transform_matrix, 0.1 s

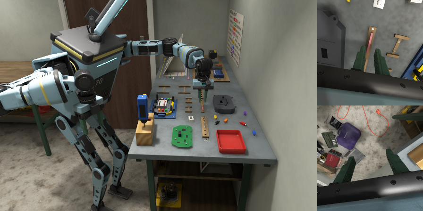R 352 -376 144, 1 0 -100, 17 99 0, 70. L 641 204 61, 0 0 -100, -94 -34 0, 20. Base. Camera 988 -999 650, -42 79 -44, 89 44 -4
right matrix: -0.986 0.169 0.006 0.352 0.169 0.986 0.003 -0.376 -0.005 0.004 -1.000 0.144; gripper: 0.070
left matrix: 0.342 -0.940 0.002 0.641 -0.940 -0.342 0.000 0.204 0.000 -0.002 -1.000 0.061; gripper: 0.020
base: 0.000 0.000 0.000

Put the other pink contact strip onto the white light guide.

left matrix: 0.342 -0.940 0.003 0.641 -0.940 -0.342 0.001 0.204 0.000 -0.003 -1.000 0.050
